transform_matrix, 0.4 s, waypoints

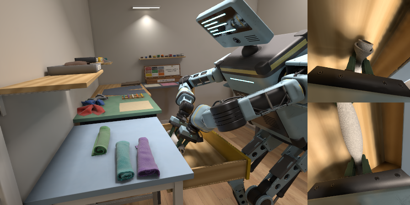R 468 -229 665, 51 9 -86, 86 1 51, 18. L 467 -89 665, 49 -21 -85, 87 0 50, 17. Base. Camera 750 766 1162, -17 -95 -25, -98 19 -5
right matrix: -0.053 0.861 0.506 0.468 0.996 0.006 0.093 -0.229 0.077 0.509 -0.858 0.665; gripper: 0.018
left matrix: 0.103 0.865 0.491 0.467 0.978 0.002 -0.210 -0.089 -0.183 0.502 -0.846 0.665; gripper: 0.017
base: 0.000 0.000 0.000

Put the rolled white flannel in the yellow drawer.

right matrix: -0.053 0.860 0.508 0.462 0.996 0.006 0.093 -0.229 0.077 0.510 -0.857 0.666; gripper: 0.028
left matrix: 0.104 0.866 0.489 0.462 0.977 0.002 -0.211 -0.089 -0.184 0.500 -0.846 0.665; gripper: 0.055
